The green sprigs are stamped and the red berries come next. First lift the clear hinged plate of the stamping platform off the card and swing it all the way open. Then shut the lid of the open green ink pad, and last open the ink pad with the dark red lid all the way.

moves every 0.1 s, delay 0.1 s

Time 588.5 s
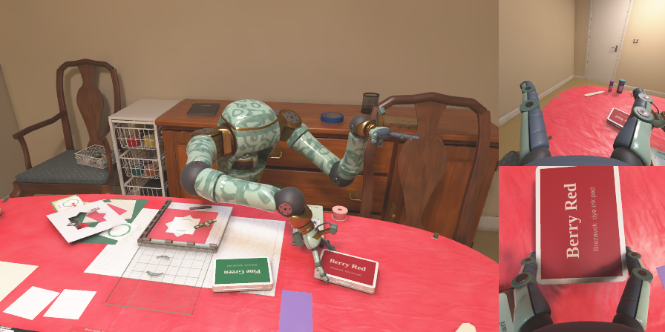C525 R541636406553582477461500408083t500450595i500546597e463600448 L587579454522489403403500477083t500559590i500444594e576638527

R511499509500519499500e512489501 Li500497497
R516499512499526499500t500526505e516488503 Li500497497
R518500513499530499500i500460497e526492503 Li500497497
R520500515499533499500e533491506 Li500497497
R521500516499535499500e540493509 Li500497497
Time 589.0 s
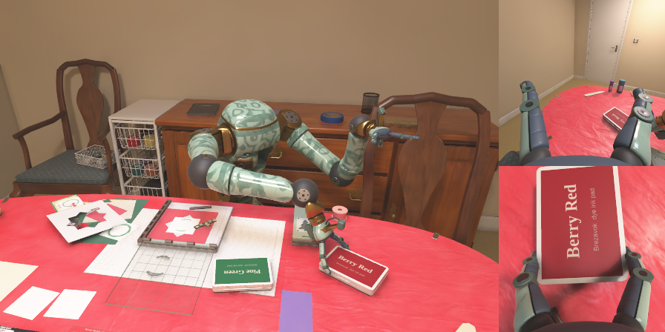C525 R547636410542581459430500428083t500451596i500546596e469596448 L587579454522489403403500477083t500559590i500444594e576638527

R521500517499536499500 Li500497497
R519500517499536499500 Li500497497
R517500517498535500500 Li500497497
R514500516499532500500 Li500497497
R511501513499527500500 Li500497497
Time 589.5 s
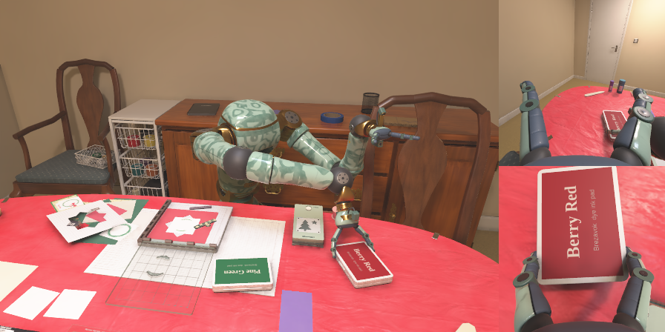C525 R558635419505579439400500492083t500451596i500546596e496594458 L587579454522489403403500477083t500559590i500444594e576638527

R508501511499521500500t500518504i500470501 Li500497497
R504501507500512500500t500505502i500491502 Li500497497
Rt500499500i500501500 Li500497497
Rt500496499i500503500 Li500497497
Rt500495498i500506499 Li500497497
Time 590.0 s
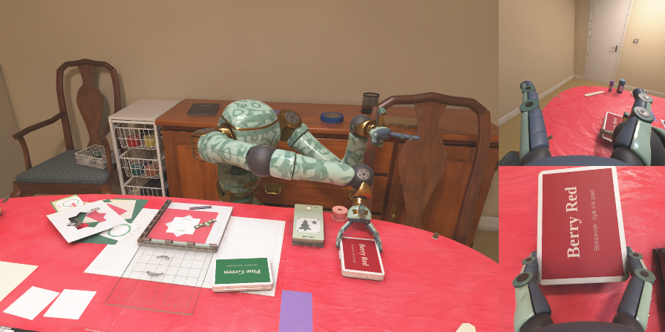C525 R561636423489578439402501518083t500449595i500547595e504596464 L587579454522489403403500477083t500559590i500444594e576638527

Rt500489493i500513494 Li500497497
Rt500489492i500513493 Li500497497
Rt500495496i500507496 Li500497497
Rt500501500i500501499 Li500497497
Li500497497
